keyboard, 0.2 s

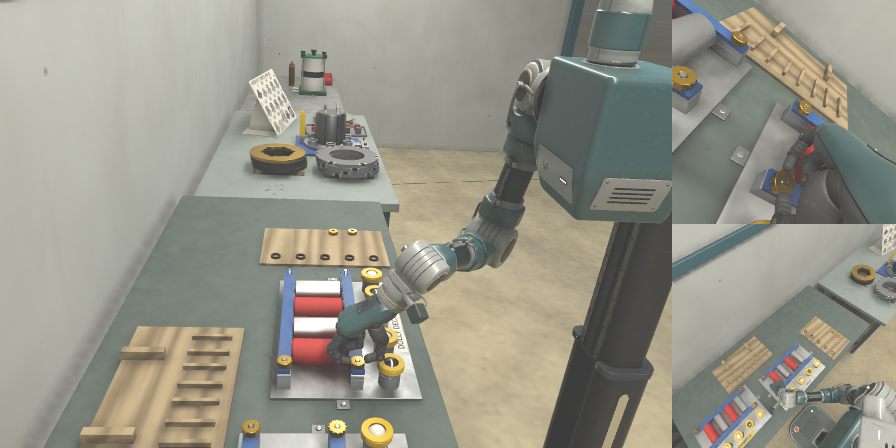R 74 640 777, 5 100 0, -100 5 1, 12, tips 13 28 107, 19 66 109, 7 45 62, -10 43 56, -22 41 51. Base. Camera 693, 2 42 91, 100 -5 0

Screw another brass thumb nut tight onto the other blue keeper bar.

> r14 w1 z5 thumb 0 -5 0 index 0 5 0 middle 0 -1 1
